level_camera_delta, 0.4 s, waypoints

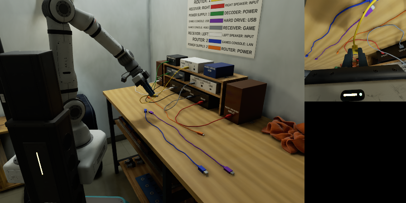R -14 352 1039, 57 81 -14, 24 0 97, 14. Base. Camera 491, -1 36 93, 100 3 0

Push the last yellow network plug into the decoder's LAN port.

R467470656500464500486 B500500500
